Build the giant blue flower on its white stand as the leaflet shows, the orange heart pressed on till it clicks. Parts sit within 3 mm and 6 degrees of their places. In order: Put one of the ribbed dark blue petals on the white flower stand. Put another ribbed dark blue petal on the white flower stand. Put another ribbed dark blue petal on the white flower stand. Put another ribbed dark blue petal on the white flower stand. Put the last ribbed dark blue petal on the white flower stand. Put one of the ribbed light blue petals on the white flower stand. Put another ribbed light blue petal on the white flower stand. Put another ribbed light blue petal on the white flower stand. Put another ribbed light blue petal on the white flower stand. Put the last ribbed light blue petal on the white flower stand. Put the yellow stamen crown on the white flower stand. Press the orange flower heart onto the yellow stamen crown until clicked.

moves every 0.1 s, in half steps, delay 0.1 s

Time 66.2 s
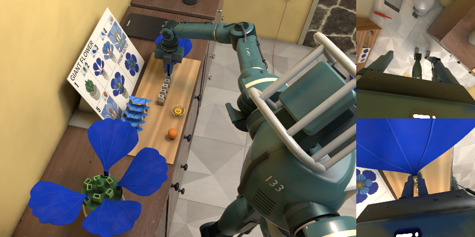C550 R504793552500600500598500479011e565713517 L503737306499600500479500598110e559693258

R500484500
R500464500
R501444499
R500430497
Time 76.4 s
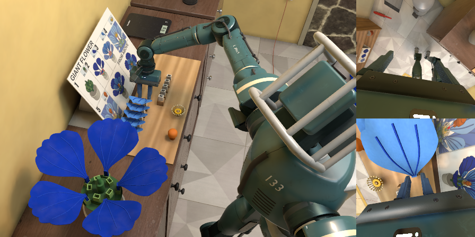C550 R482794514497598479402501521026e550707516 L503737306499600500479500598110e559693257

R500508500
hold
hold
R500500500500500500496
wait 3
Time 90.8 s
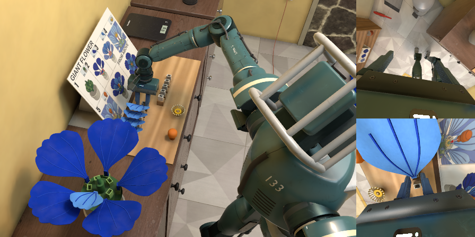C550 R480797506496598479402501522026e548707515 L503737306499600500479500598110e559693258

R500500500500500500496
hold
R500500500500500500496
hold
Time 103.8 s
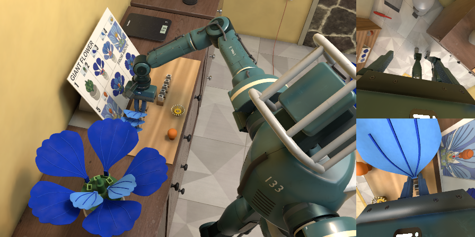C550 R478798498496598480402501522014e546708514 L503737306499600500479500598110e559693258

hold
R499500499500500500497
hold
R499500501497500500500
R499498501493500501500
R499496501493500504500
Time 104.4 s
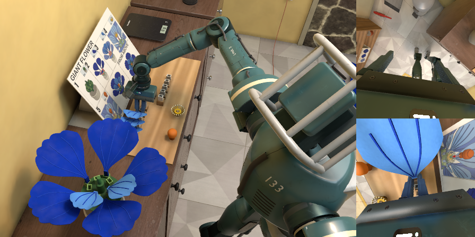C550 R478798498497598479402502522011e545708514 L503737306499600500479500598110e559693258

R499492501
R500488500
R500484500
R500486500
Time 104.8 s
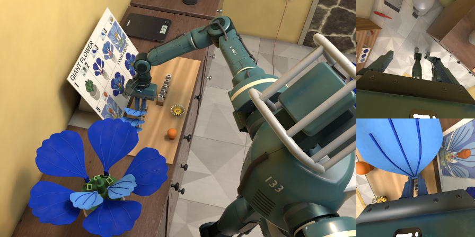C550 R478796499495597476402501522011e547707515 L503737306499600500479500598110e559693258

hold
hold
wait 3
R500502500
hold
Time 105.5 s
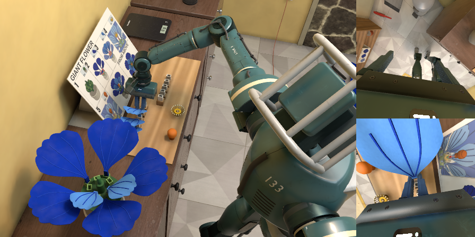C550 R478795499495597476402501522011e547707515 L503737306499600500479500598110e559693258

hold
hold
R501482499
R501462499
R500442500
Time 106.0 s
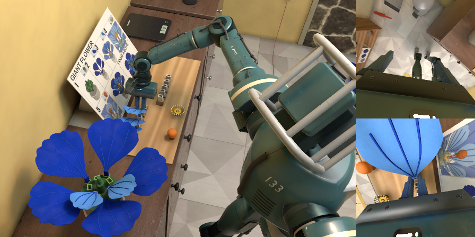C550 R478794499495597476402501522011e548707515 L503737306499600500479500598110e559693258

R500428497499498499500
R499410487499488499500
R497398473500476500500
R493396450500454500500
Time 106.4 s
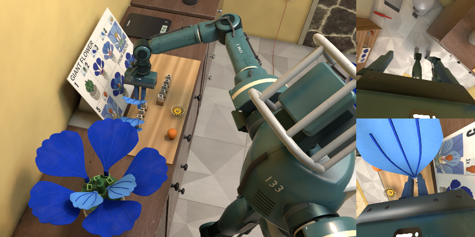C550 R478778497496597475402501518011e552705516 L503737306499600500479500598110e559693258

R490400429500434500500
R488406414500422500500
R487412413501420499500
R487410410500418500500
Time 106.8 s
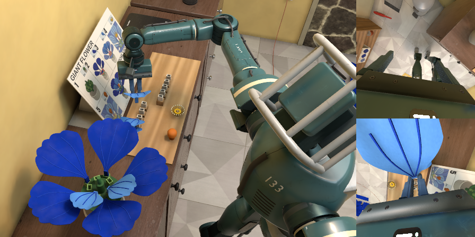C550 R476756484506597476403500475011e546705514 L503737306499600500479500598110e559693258

R487410410500418500500e413490462
R487412410500420500500e409480452
R485416407500418500500e407472443
R483430403500420500500e415460437
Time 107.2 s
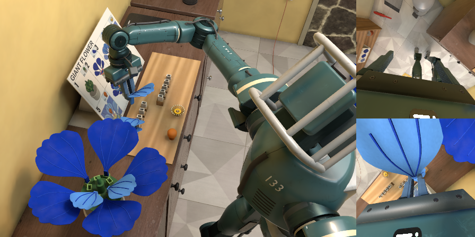C550 R473737465519597485435500424011e527703507 L503737306499600500479500598110e559693258

R481444394500420500500e420446427
R480466387500420500500e424444417
R476484380500418500500e432440408
R475496378500420500500e444434400
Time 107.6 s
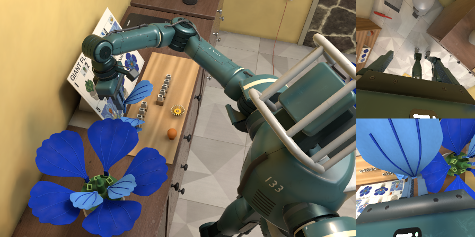C550 R469724442524597499491501400011e509693491 L503736306499600500479500598110e559693258

R476500380499422501500e454436394
R475506381499428501500e457460388
R475516384499434501500e460486388
R479548404499454501500e467512412
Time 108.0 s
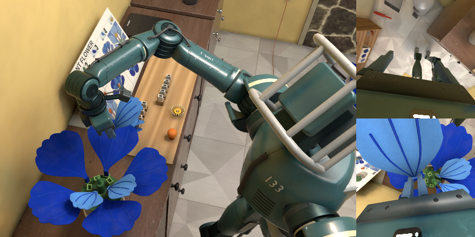C550 R463724416522597512547501412011e498680468 L503737306499600500479500598110e559693258

R484576434499476501500e475532445
R492586467e482536473
R496582490
R499566499
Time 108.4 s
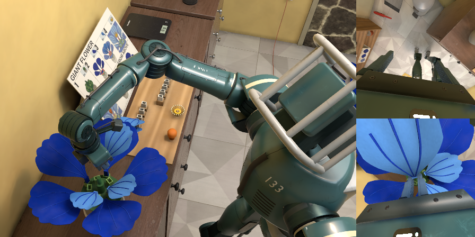C550 R460737401518597517566501425011e492685454 L503737306499600500479500598110e559693258

R500546500
R500524500
hold
hold
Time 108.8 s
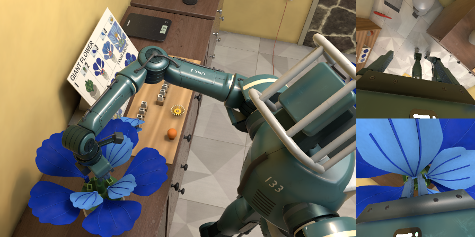C550 R460748401518597517566501425011e491690454 L503737306499600500479500598110e559693258

hold
R500502503
R500506503
R501510504
R501512504
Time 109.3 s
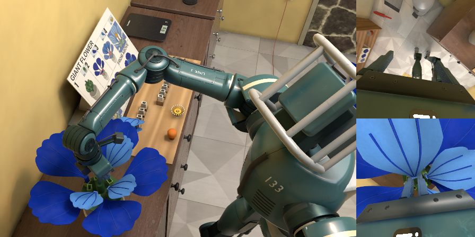C550 R460748401518597516566500425011e491690455 L503737306499600500479500598110e559693258

R500512503
R500512500
R500512500
R500512500
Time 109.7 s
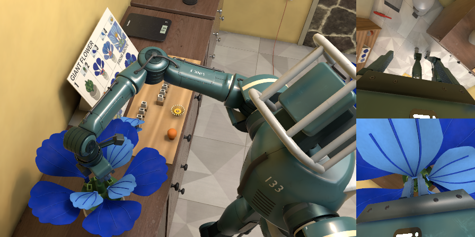C550 R460751402518597516566500425011e491692455 L503737306499600500479500598110e559693258

R500510500
R500510500
R500510500
R500512500
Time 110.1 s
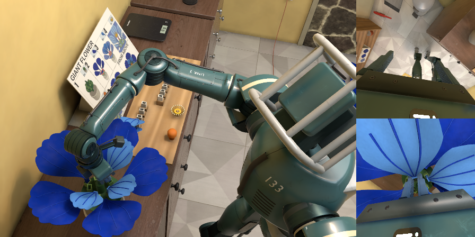C550 R460753402518597516566501425011e491693455 L503737306499600500479500598110e559693258

R500512500
R500512500
R499512499
R499510499
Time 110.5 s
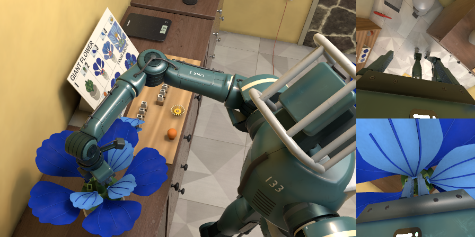C550 R460756402518597516566500425011e490694456 L503737306499600500479500598110e559693258

R499510499e499498496
R497510500500500500500
R497510500
R499510499500500500508
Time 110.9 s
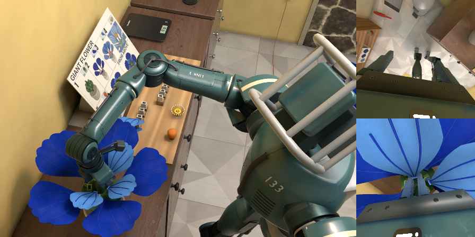C550 R460758402518597517566500425011e490694455 L503737306499600500479500598110e559693258

R499508499
hold
hold
hold
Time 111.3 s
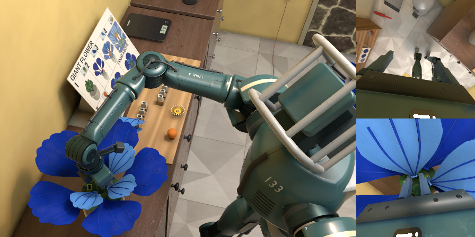C550 R460759401519597517566500425019e490695455 L503737306499600500479500598110e559693258

hold
hold
R496482498
R493462495
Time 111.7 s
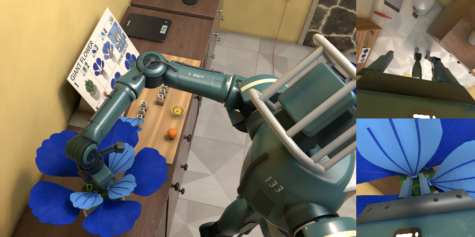C550 R460759402519597517566500425019e490695455 L503737306499600500479500598110e559693258

R491442490
R488428489500502500507
R488410495500510500500e507458486
R491404511500522500500e511452501
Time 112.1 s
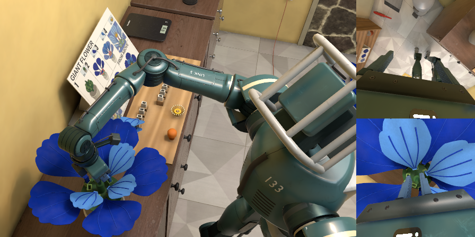C550 R458745400519597516565500424026e490691453 L503737306499600500479500598110e559693258

R502424551499542501500e517462544
R514450589499562501500
R524478612500574500500
R527492618500578500500
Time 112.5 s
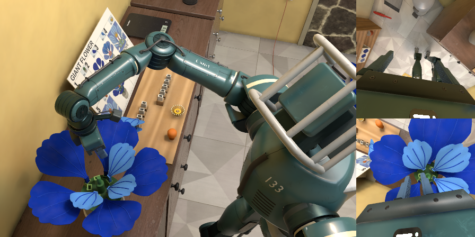C550 R459731413522597508533501406026e495683462 L503737306499600500479500598110e559693258

R528500617500578500500e558512614
R527502615500578500500e570510606
R528502617500578500500
R527504615500578500500
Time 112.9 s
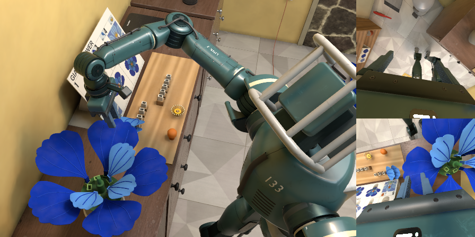C550 R465731438522597495475500403026e508685487 L503737306499600500479500598110e559693258

R525518616500580500500
R521536612500578500500
R519558600501578499500
R517578592501578499500
